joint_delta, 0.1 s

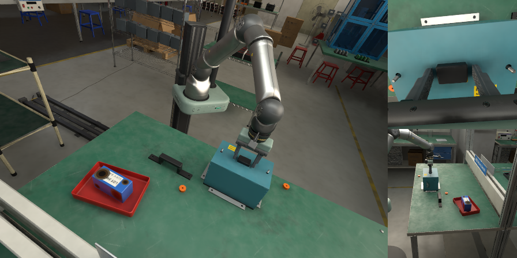R joints -9 38 -22 86 16 59 32, 619 -52 162, 0 0 -100, -75 -67 0, 64. Torso joints 511. Base. Camera 949 -491 662, -67 39 -63, 37 91 17

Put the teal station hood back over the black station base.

R500500500500500500500502 B500500500
